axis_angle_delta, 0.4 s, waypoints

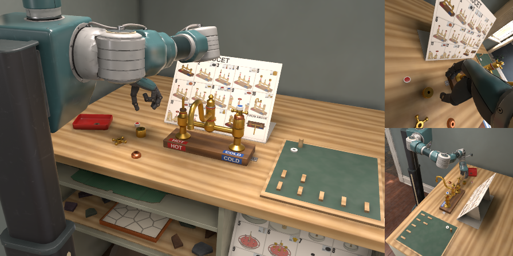R 512 -35 985, 0 0 -100, 60 -80 0, 45, tips 15 17 125, 24 76 125, 6 77 125, -10 40 66, -22 39 60. Base. Camera -636 -498 1512, 87 22 -45, 25 -97 2

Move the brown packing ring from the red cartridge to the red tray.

position: -1.4 -12.6 8.7; rotation: -0.67 0.49 -0.56 0.8; thumb: 0.0 0.0 0.0; index: 0.0 0.0 0.0; middle: 0.0 0.0 0.0; ring: 0.0 0.0 0.0; little: 0.0 0.0 0.0
base: 0.0 0.0 0.0
